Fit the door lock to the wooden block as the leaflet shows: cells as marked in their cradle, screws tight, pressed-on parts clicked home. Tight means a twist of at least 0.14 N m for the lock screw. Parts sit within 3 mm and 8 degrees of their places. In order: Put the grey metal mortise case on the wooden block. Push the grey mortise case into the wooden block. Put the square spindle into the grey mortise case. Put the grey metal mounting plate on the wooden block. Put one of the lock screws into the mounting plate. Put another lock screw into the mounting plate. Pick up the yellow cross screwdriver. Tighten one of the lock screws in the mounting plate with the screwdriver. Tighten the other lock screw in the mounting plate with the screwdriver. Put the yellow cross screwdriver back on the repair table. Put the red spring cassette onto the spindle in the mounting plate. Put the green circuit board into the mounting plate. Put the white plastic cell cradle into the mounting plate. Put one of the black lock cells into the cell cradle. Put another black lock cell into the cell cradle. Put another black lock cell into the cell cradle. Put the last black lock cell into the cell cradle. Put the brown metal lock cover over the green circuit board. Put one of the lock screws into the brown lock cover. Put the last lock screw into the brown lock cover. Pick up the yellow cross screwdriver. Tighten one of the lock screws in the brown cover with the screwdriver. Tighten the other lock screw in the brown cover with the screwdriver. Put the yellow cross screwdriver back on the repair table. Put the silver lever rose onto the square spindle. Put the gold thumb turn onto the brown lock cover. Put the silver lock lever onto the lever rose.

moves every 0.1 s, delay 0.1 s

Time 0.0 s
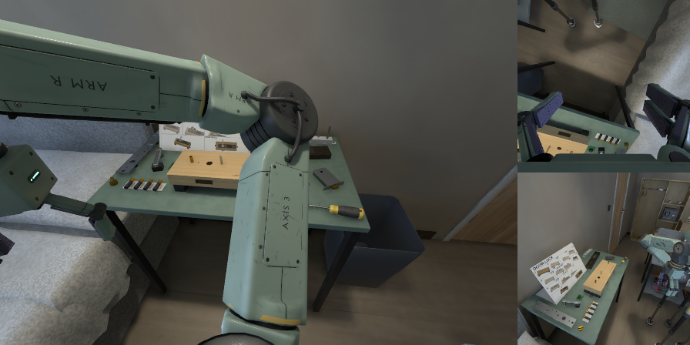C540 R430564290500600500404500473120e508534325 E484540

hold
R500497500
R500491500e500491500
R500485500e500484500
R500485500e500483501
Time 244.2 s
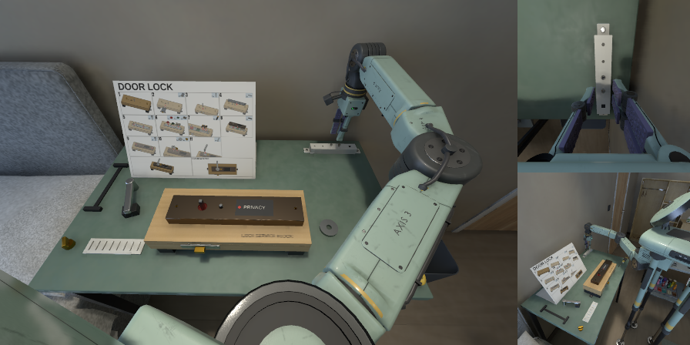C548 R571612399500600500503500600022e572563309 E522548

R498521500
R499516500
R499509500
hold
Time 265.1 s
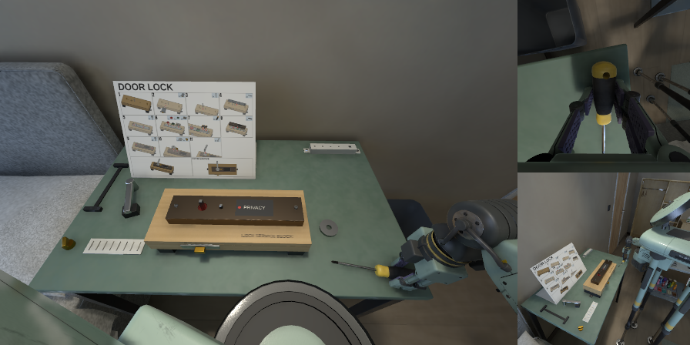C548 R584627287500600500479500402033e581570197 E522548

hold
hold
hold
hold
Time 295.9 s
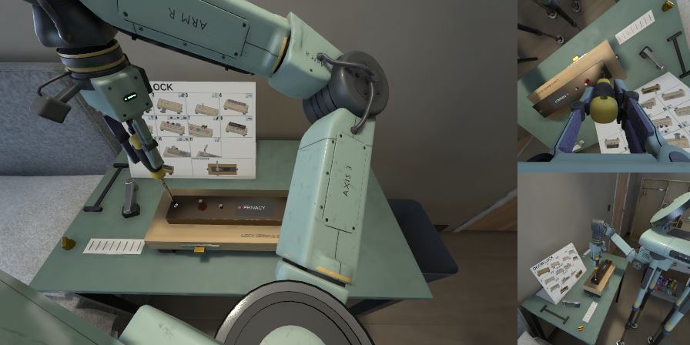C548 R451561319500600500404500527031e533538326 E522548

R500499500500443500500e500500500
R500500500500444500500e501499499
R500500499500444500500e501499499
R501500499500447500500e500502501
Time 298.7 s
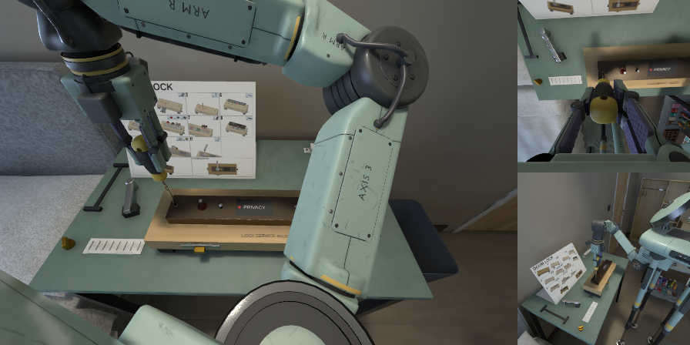C548 R452562319500600500593500463031e538529319 E522548

R500502500500535500500
R500502500500513499500
hold
hold
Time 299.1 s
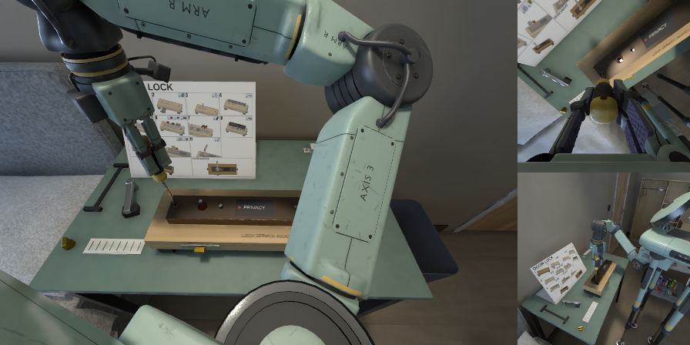C548 R452563319500600500577500436031e538528318 E522548

R501499500
R501496500500496500500
R501495500500476500500e494513511
R500497500501455500500e488525520
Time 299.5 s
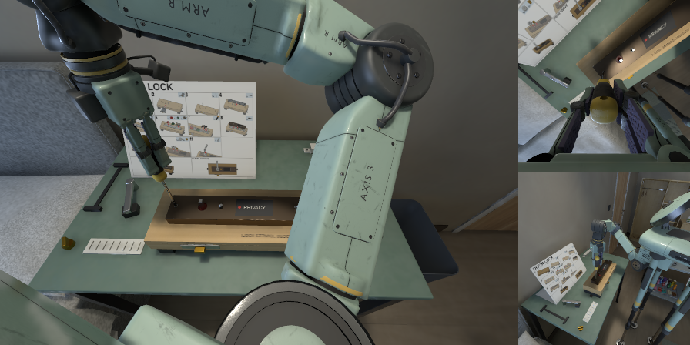C548 R452562319500600500581500442031e537531320 E522548

R500500502500445500500e489524518
R500500502500444499500e492515511
R500500500500444499500e496505504
R499500500501443500500e500499499
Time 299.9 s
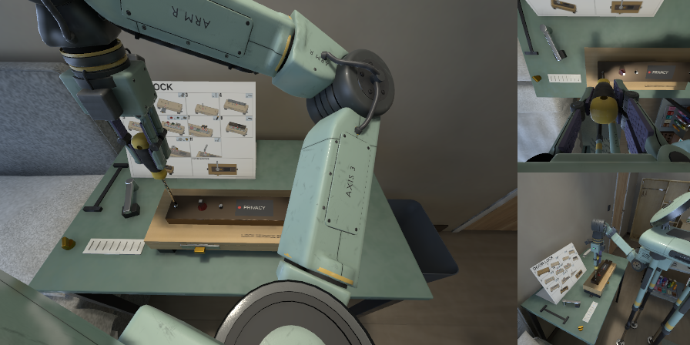C548 R452561319500600500598500520031e533538325 E522548

R499500501500444500500e502497498
R500500501500443500500e502497498
R499500501500443500500e499502502
R499500500500443500500e498503502
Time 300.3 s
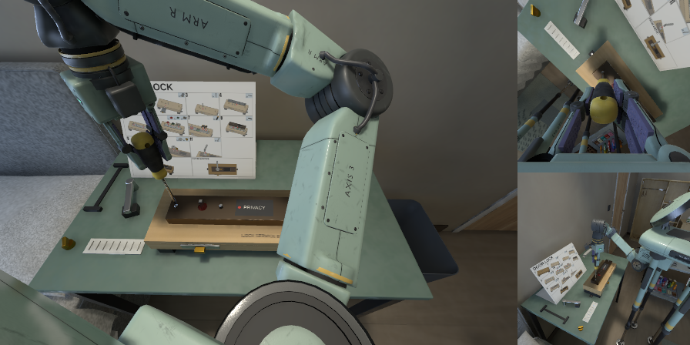C548 R452562320500600501550499586031e534537325 E522548

R499500500500443500500e499500500
R499499500500443500500e501497498
R499499500500442500500e499500500
R499500499500443500500e499502501
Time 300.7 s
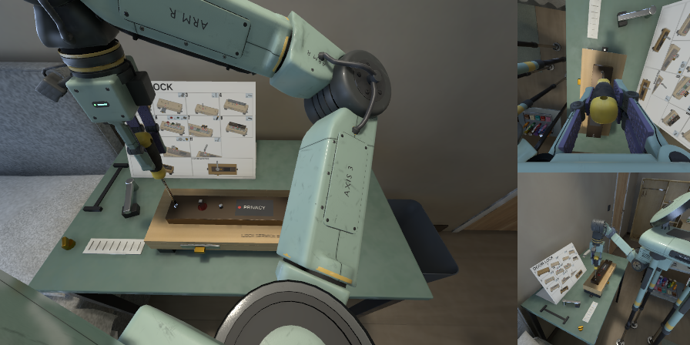C548 R451561320500600501467499594031e533537325 E522548

R499500499500443500500e498503502
R500500499500442500500e499501501
R500500499500443500500e500498499
R500500499500443500500e501497498
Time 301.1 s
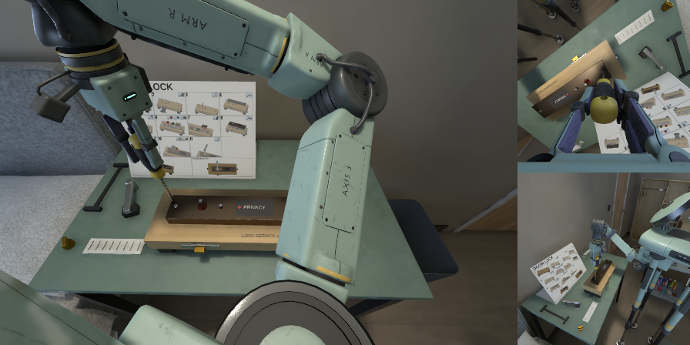C548 R451561319499600500407499537031e533538326 E522548

R500500499500444500500e501498499
R500499499500444500500e498502502
R500499499500442500500e498502502
R500501500500447500500e502497498
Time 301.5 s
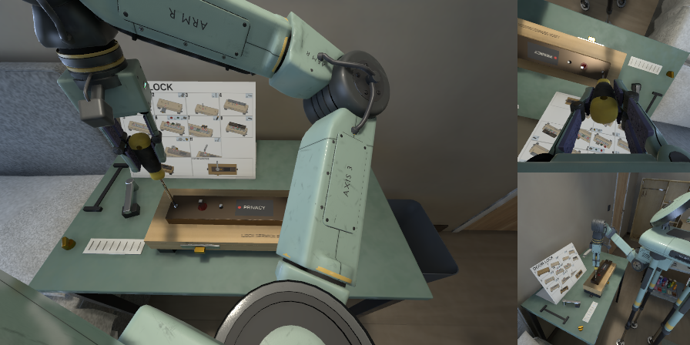C548 R451561319499600500416499445031e533538326 E522548

R501504500501466500500e504496496
R501506500501488500500e503499498
R500504500500498500500
R499502500
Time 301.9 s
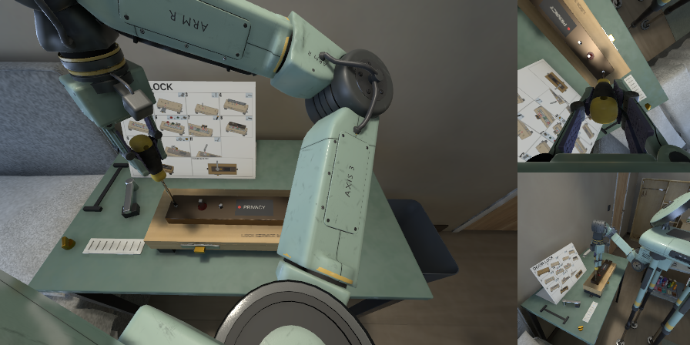C548 R451562319500600500436500423031e534537325 E522548

hold
hold
R499502500500522501500
R499502501500544501500
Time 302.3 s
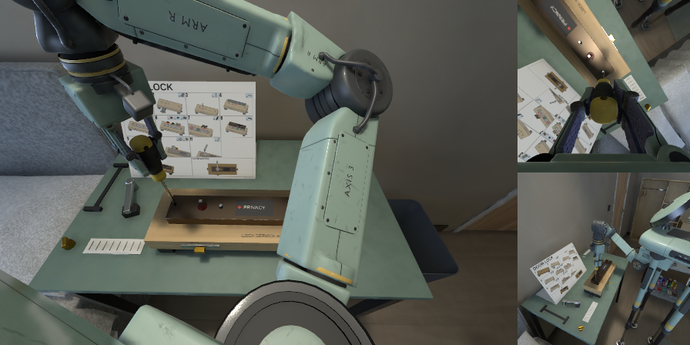C548 R451562319500600500434500425031e534535324 E522548

R499502501500553501500e509481486
R499502501500553501500e505490492
R499502501500553501500e503497497
R499502501500554501500e502501500
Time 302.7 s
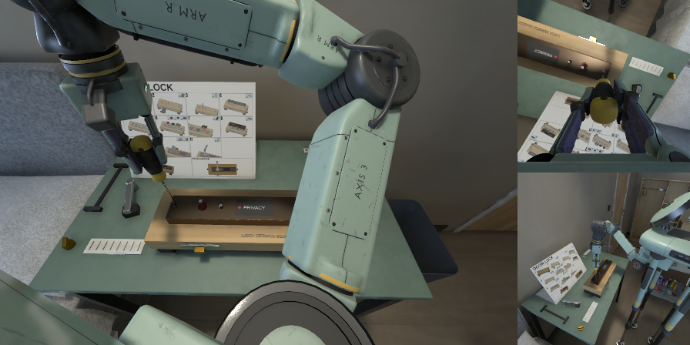C548 R451563319500600500400500492031e537530320 E522548

R500502501500554501500e501503501
R500502501500552501500e503500498
R500502501500542501500e502502500
R499502501501534501500e502500500
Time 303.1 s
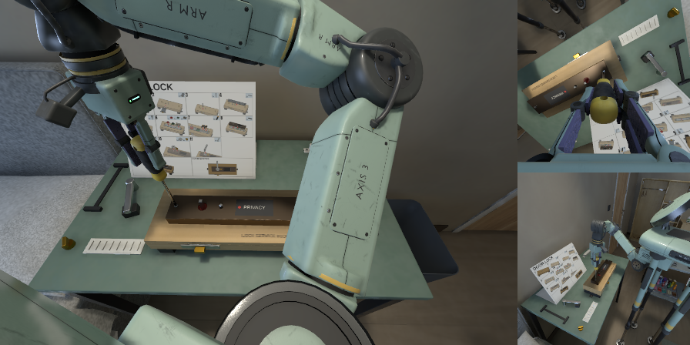C548 R451562319500600500422500563031e537530320 E522548

R499502501501530501500e502498498
R500502501501529501500e502502500
R500502501501528501500e502504502
R500502502501529501500e501505503
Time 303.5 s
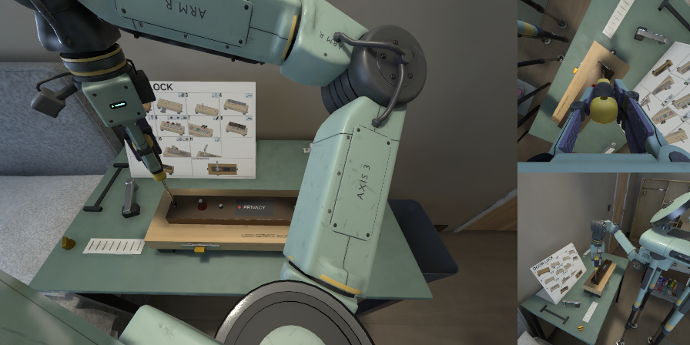C548 R451563319500600500460500592031e537530320 E522548

R500502501501530501500
R500502501501529501500e502499498
R500502501501529500500e501502501
R500502501501528500500
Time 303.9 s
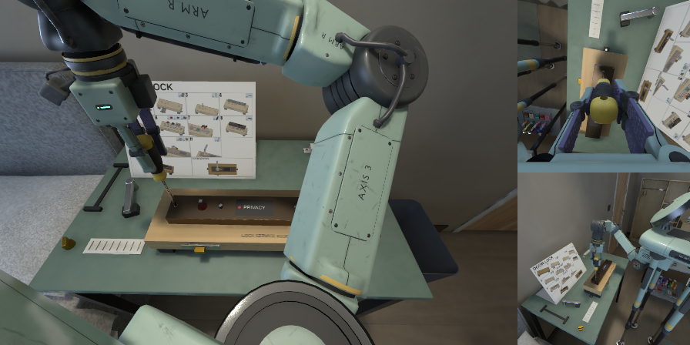C548 R451563319500600500496500600031e537530320 E522548

R500502501501529500500e502500499
R500502501501529500500e501503502
R500502501501528500500e500505504
R501502501501529500500e501501500
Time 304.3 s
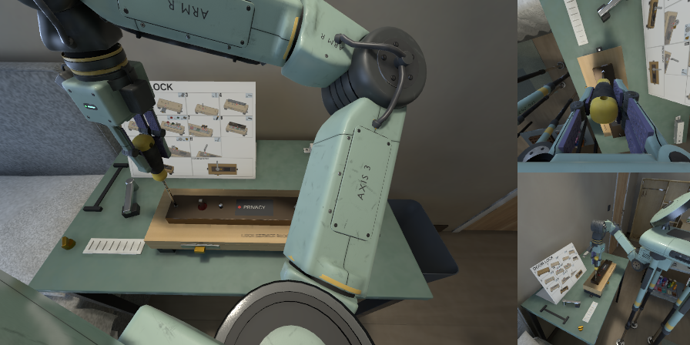C548 R451563319500600499537501593031e537530320 E522548

R501502501501529500500e502498498
R500502501501529500500e501501500
R500502500501529500500
R500502500501529500500e501498498
